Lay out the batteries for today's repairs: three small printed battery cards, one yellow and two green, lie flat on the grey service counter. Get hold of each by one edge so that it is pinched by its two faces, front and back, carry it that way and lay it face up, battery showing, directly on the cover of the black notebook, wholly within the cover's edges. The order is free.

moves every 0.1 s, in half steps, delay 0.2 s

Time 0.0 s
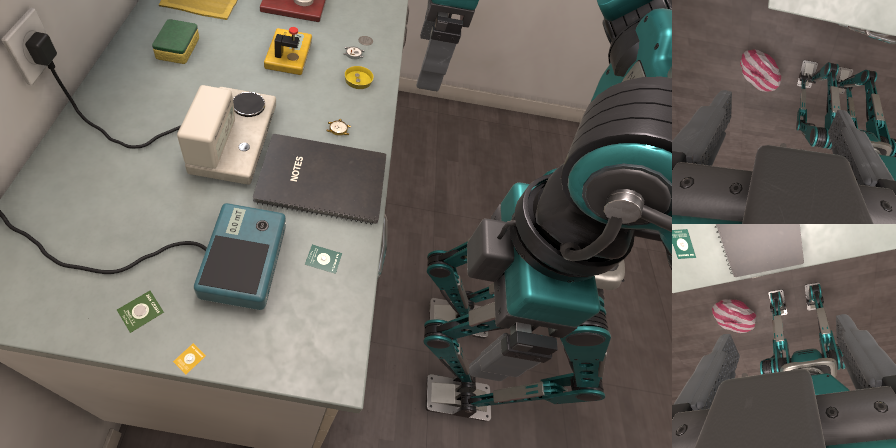C556 R541598379500600500515500599094e583555438 L543599290500600500515500599094e607559257

hold
R500494500 L500494500
R500482500e500482500 L500482500e500482500
R500466500e500464500 L500466500e500464500
R500454500e500456500 L500454500e500456500
R500450500e502456498 L500450500e500454502
R500452500e502456498 L500452500e500456502
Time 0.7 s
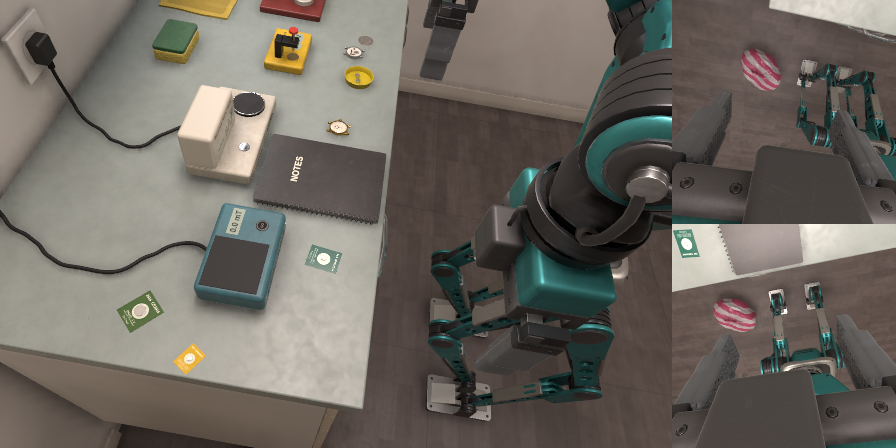C556 R541592379500600500515500599094e583551438 L543593290500600500515500599094e607555257

R500456500e500458500 L500456500e500458500
R500460500e498460500 L500460500e500458500
R500470500e498462502 L500470500e500462496
R500486500e498474504 L500484500e500476496
hold
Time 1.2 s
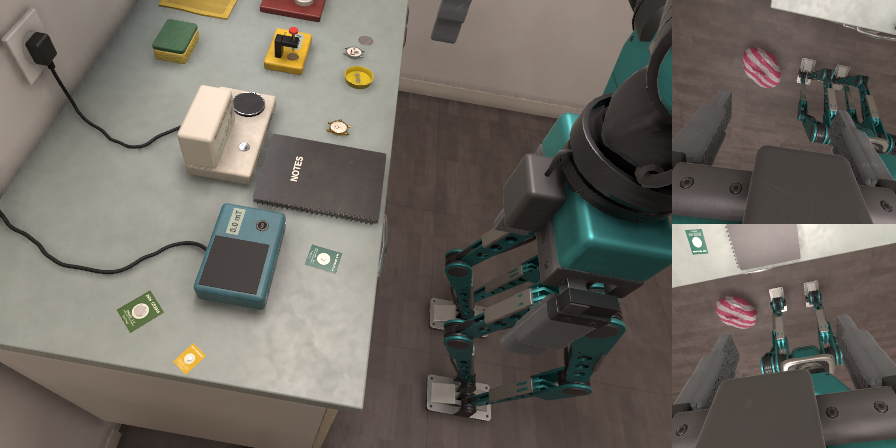C556 R541580379500600500515500599094e583539438 L543581290500600500515500599094e607543258

R500500500
L500500500
hold
hold
L500502498500498500500
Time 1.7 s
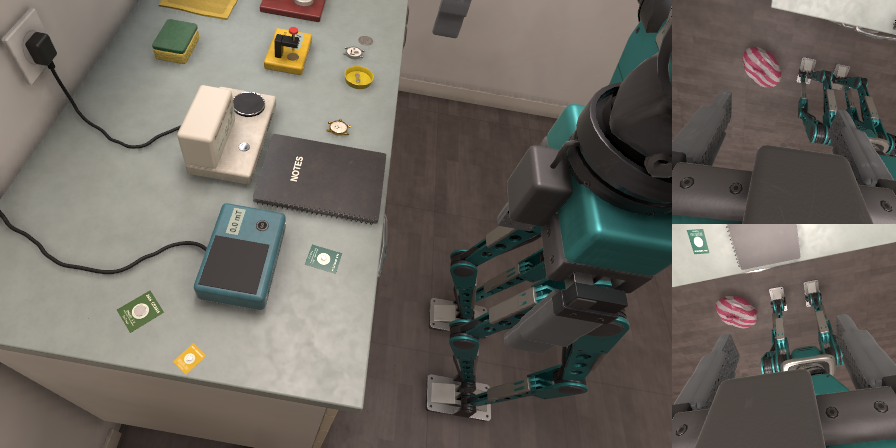C556 R541579379500600500515500599094e583536438 L543580290500600500515500599094e607540257

L497508492500494502500
L492518483500488504500
L489528471498482504500e502528480
L486540463499474506500e501540472
L481554460501468508500e502550468
L479564456501464510500e502558468
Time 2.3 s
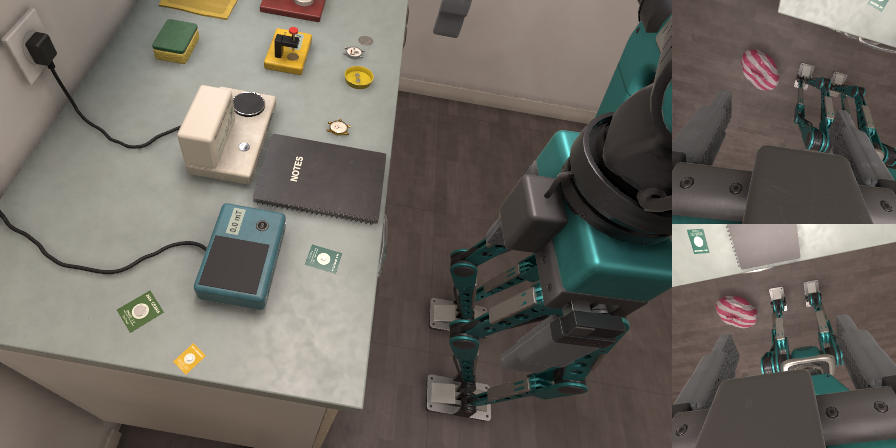C556 R541579379500600500515500599094e583536438 L542583288498600500509500600094e608543254

L475574459501460512500e502568466
L474584465502458514500e500578466
L471592475504456516500e496586470
L468598488508456517500e495598474
L464600506510458519500e492604481
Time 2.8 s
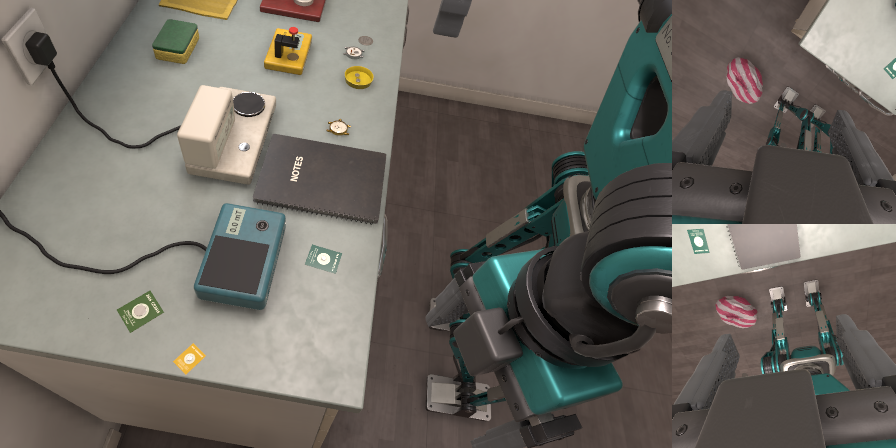C556 R541579379500600500515500599094e583536438 L536602276488599499472498596094e608560245

L463598525513460521500e483604490
L460590539515462520500e482604500
L456578554515464522500e475604509
L454566570517466526500e472604519
L452550588521470528500e469600528
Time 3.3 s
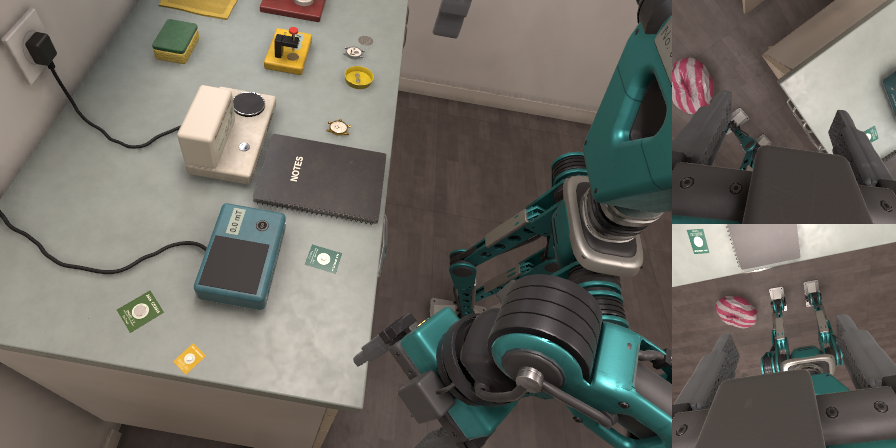C556 R541579379500600500515500599094e583536438 L526629279471596501439480577094e605588241

L456534600525474527500e466590536
L460518607527480527500e465580542
L465504611529484527500e465570544
L471492608529486525500e465560546
L478482603529488523500e467550546
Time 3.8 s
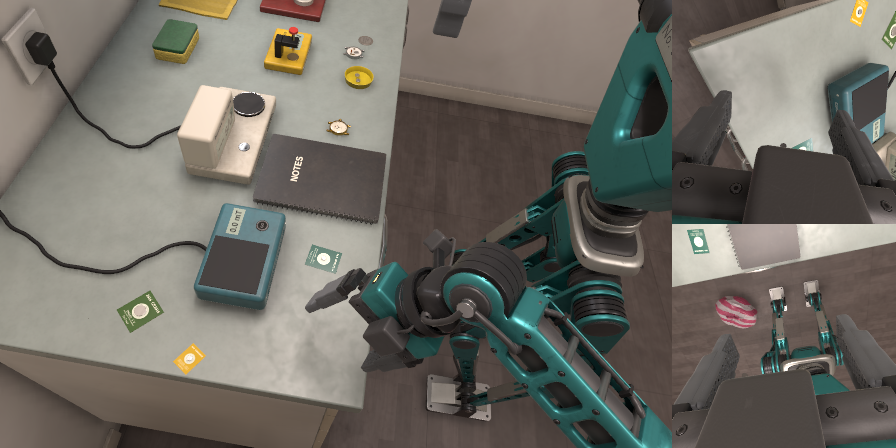C556 R541579379500600500515500599094e583536438 L514641304447584510430450552094e595614250

L485476594527492521500e473540544
L492474582524494517500e476534539
L494476565520496514500e482526532
L496480549515498510500e485516524
L500488532511500507500e493510513
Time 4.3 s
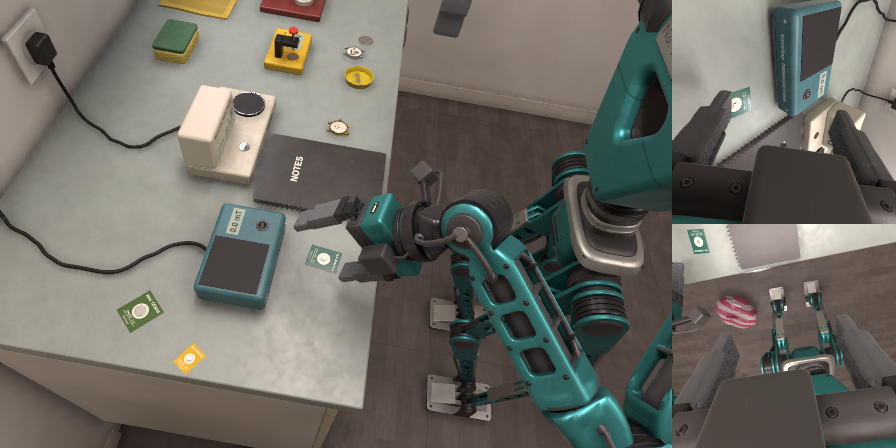C556 R541579379500600500515500599094e583536438 L508637331430568523439426529094e587628263

L502494514
hold
hold
L500504498500500500460
L498516500500500500460
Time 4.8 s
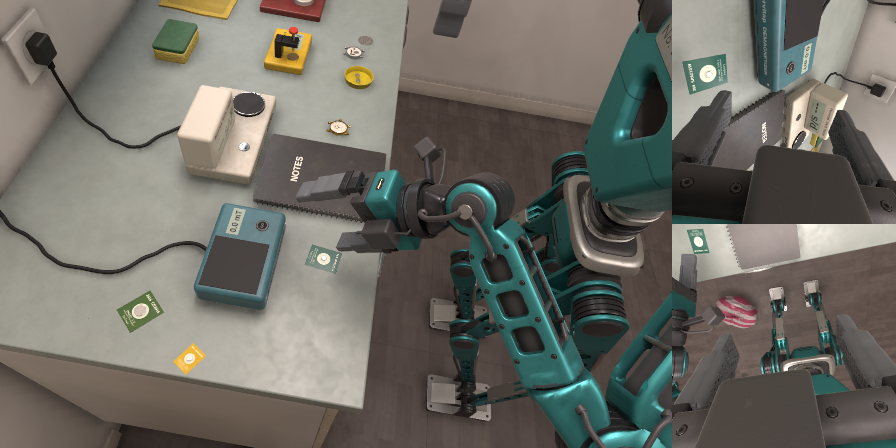C556 R541579379500600500515500599094e583536438 L508634338426561528443421522094e585630266

L496530500500500500460
L494544501500500500460
L492552501500500500460
L494550501500500500460
L496540500500500500463
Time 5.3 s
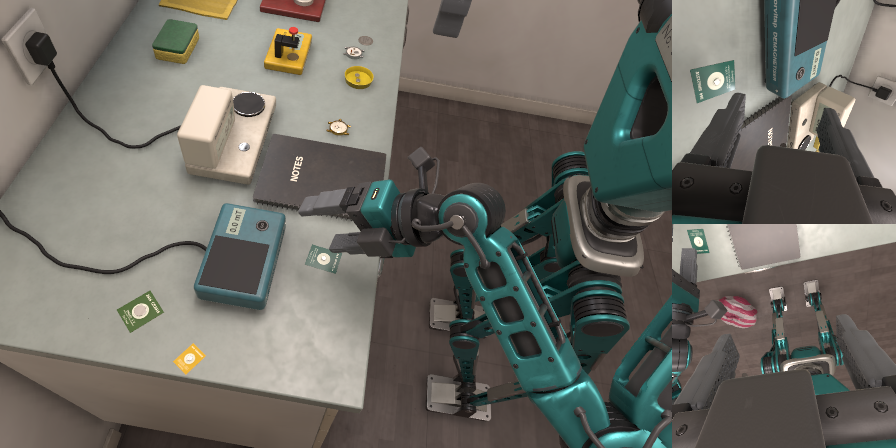C556 R541579379500600500515500599094e583536438 L507640338426561528443421522066e587632266

L498528500
L498516500
L498506500
L500502500
hold
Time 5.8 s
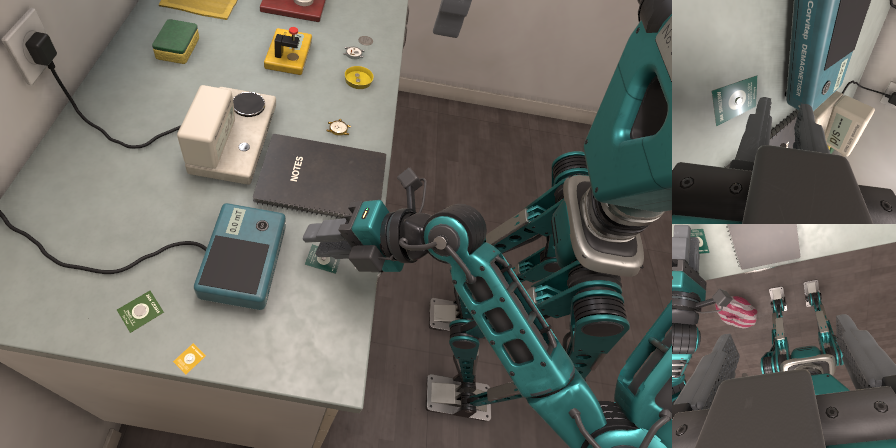C556 R541579379500600500515500599094e583536438 L506649338426561528443421522021e590636267

hold
L500518500e504500498
L500534500e510504499
L500534500e510508501
L504524500
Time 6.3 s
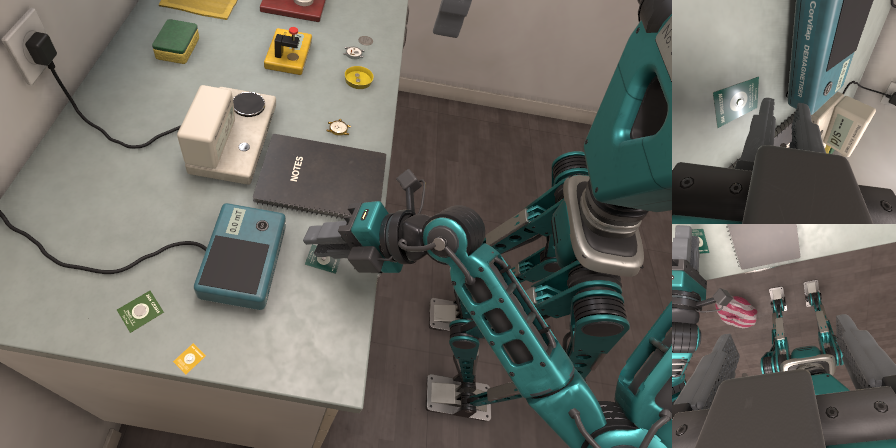C556 R541579379500600500515500599094e583536438 L506651338426561528443421522020e591636267

L512512497500500502500
L523508491500502502500
L542506483502502502500
L559506475502502502500
L567508470500502502500
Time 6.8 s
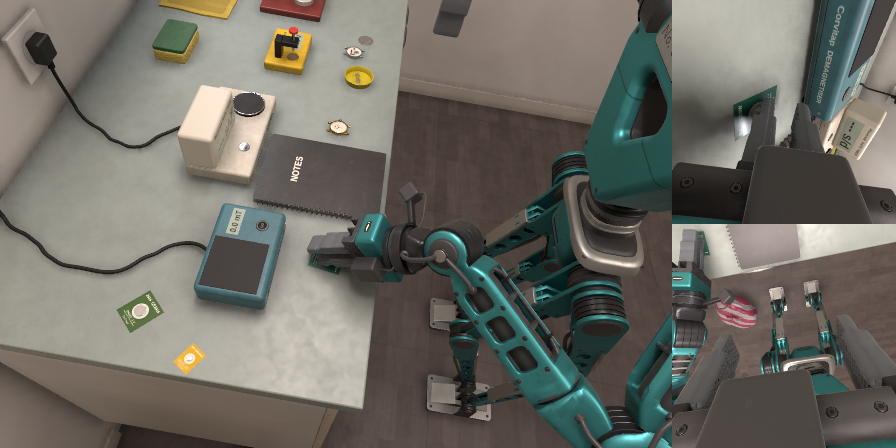C556 R541579379500600500515500599094e583536438 L508655338425560529444420522018e595636265

L565508472500502502500e555462453
L550508478500502502500
L535504486500502502500
L519494492505500509500
L513486494508496519500
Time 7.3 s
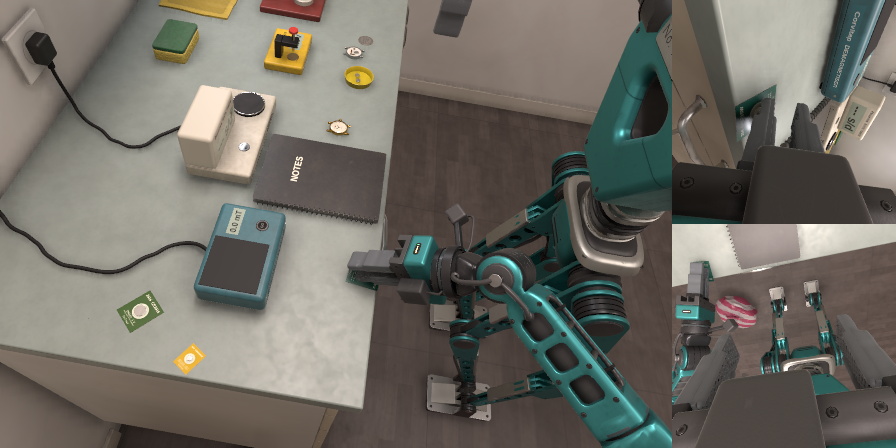C556 R541579379500600500515500599094e583536438 L523655331423556532449417521018e608629254

L533486488509492523500e566504496
L560490481511492525500e600498496
L560504479511492527500
L535530486510490531500
L513540492507492525500
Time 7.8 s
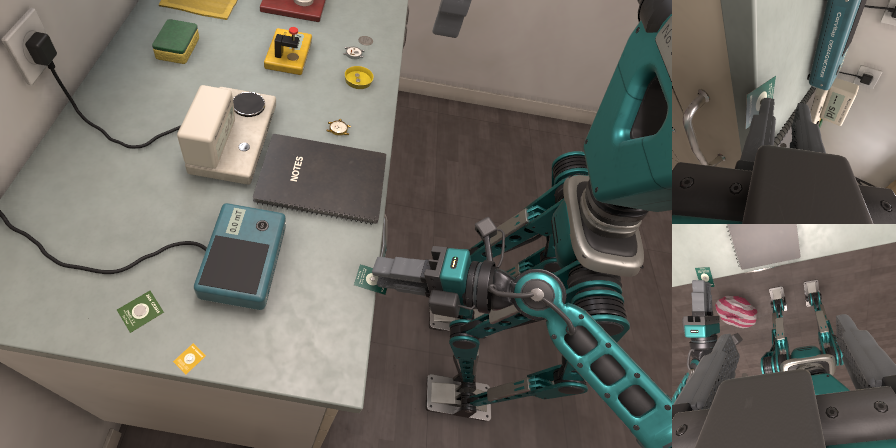C556 R541579379500600500515500599094e583536438 L532653328414539532463408513020e625628252

L506526497
L502506500500500504500
hold
hold
L480502504503500508500
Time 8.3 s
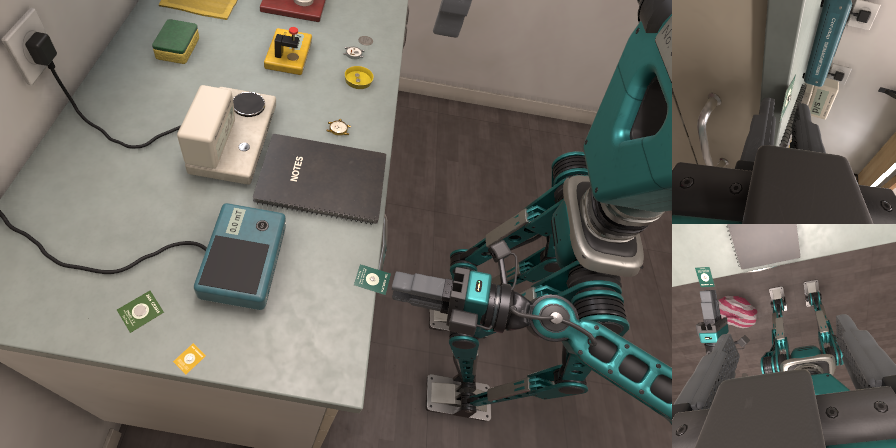C556 R541579379500600500515500599094e583536438 L537659326407523530478403507020e647638266

L467502510506500517500e510546565
L475500509504500516500e514540565
L491498505e510520537
L496498500500500502500e504508514
Le500502504
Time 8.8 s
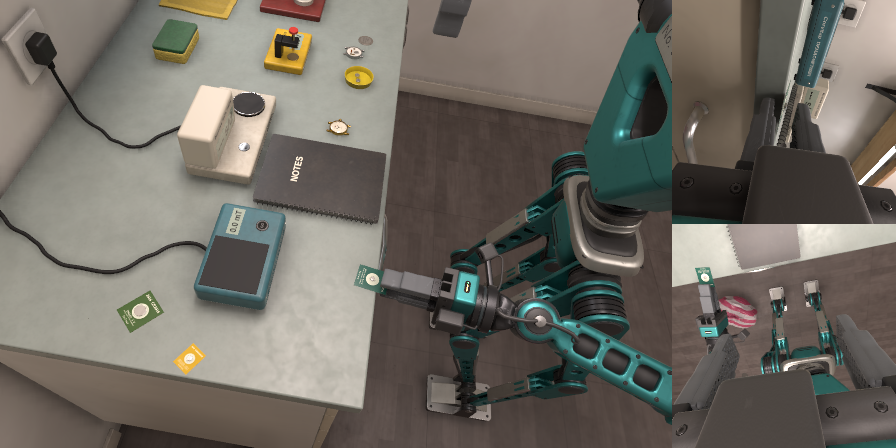C556 R541579379500600500515500599094e583536438 L533659328406513530487401504020e649645276

hold
L502500500500500500480
hold
L500500500
hold
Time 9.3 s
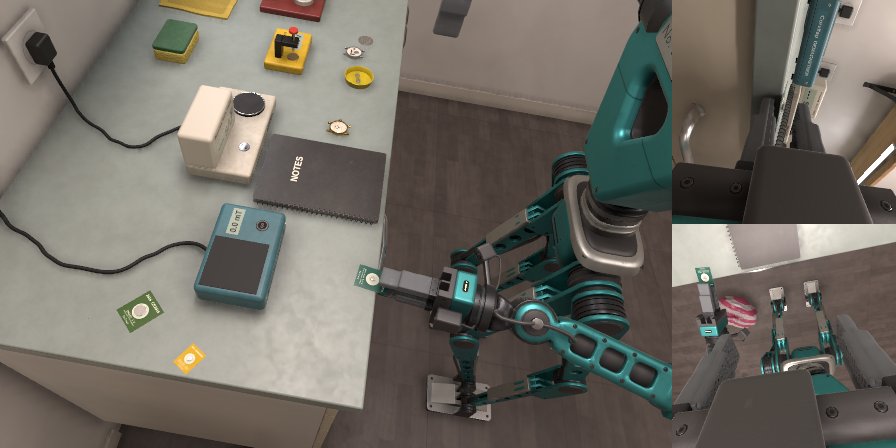C556 R541579379500600500515500599094e583536438 L532659328406512530488401504020e650646278

hold
hold
L500500500500500498500
L498488498497498488500
L496474500493500479500e436464417
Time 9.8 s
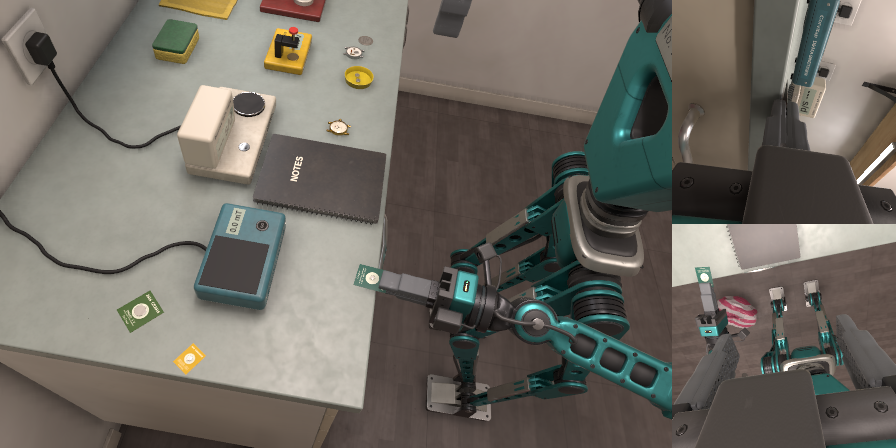C556 R541579379500600500515500599094e583536438 L532658328405512530489401504000e650646278

L488462514493500473500e401464415
L481460526490500471500
L486474520492500481500
hold
hold
